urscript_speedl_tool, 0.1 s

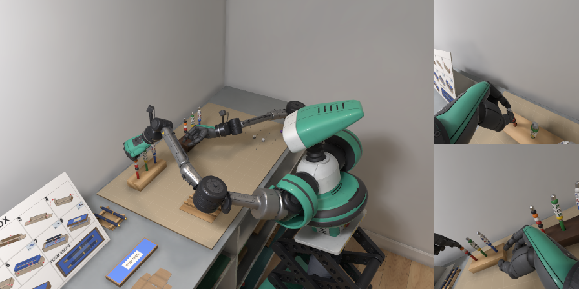R -122 961 1349, -71 36 -61, -65 -1 76, 11, tips 15 28 124, 15 66 126, 6 43 74, -10 40 66, -21 39 60. L -326 922 1205, -14 92 38, 94 0 35, 1, tips 15 -35 124, 16 -57 126, 7 -45 63, -10 -42 56, -22 -42 51. Base. Camera 1092, 0 58 81, 100 -1 0

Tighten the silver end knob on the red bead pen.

speedl(in_tool([0.000, 0.000, 0.000, 0.00, 0.00, 0.00]), a=5) # right
rq_move(226) # right
set_thumb([0.000, 0.000, 0.000]) # right
set_index([0.000, 0.000, 0.000]) # right
set_middle([0.000, 0.000, 0.000]) # right
set_ring([0.000, 0.000, 0.000]) # right
set_little([0.000, 0.000, 0.000]) # right
speedl(in_tool([0.000, 0.000, 0.000, 0.00, 0.00, 0.00]), a=5) # left
rq_move(254) # left
set_thumb([-0.010, 0.050, 0.010]) # left
set_index([-0.010, -0.040, 0.020]) # left
set_middle([0.000, 0.000, 0.000]) # left
set_ring([0.000, 0.000, 0.000]) # left
set_little([0.000, 0.000, 0.000]) # left
set_base([0.000, 0.000, 0.00])
